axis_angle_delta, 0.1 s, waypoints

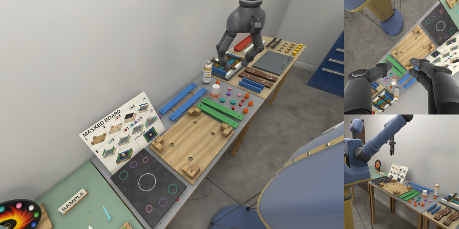R 492 -72 1448, 0 1 -100, 62 79 0, 42, tips 0 -34 176, 15 30 178, -15 30 178. Base. Camera 194 416 1773, 56 -37 -74, -61 -79 -7

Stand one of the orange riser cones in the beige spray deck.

position: 0.5 -3.1 0.0; rotation: -0.30 -0.11 0.95 1.6; gripper: 4.3; thumb: 0.0 0.0 0.0; index: 0.0 0.2 0.0; middle: 0.0 0.2 0.0
base: 0.0 0.0 0.0
